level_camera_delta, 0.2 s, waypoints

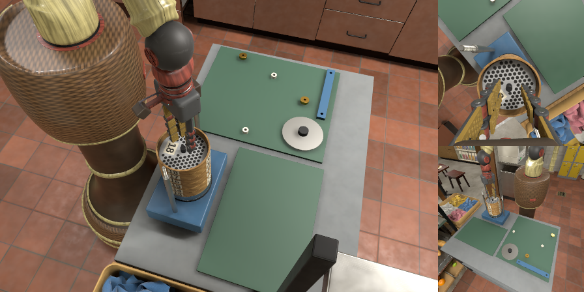R -82 688 464, 0 100 0, 63 0 -78, 37. Base. Camera 959, 0 84 54, 100 0 0

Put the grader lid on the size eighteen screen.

R528483508500500500516 B500500500
